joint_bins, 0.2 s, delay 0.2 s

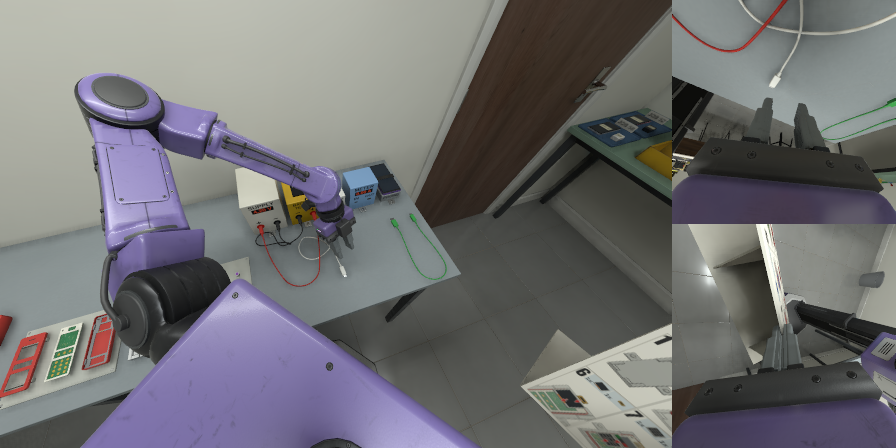R joints 152 57 5 62 7 -147 -31, 376 -595 283, -47 17 -87, -81 30 50, 2. L joints 132 56 29 128 -49 -53 -47, 370 175 94, -10 -36 -93, 96 -27 0, 33. Torso joints 798. Base. Head 32 56. Camera 110 37 652, 47 30 -83, 53 -85 0

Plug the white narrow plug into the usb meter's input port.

128 128 128 128 128 128 128 0 116 122 134 124 130 124 108 88 128 128 128 128 128 128
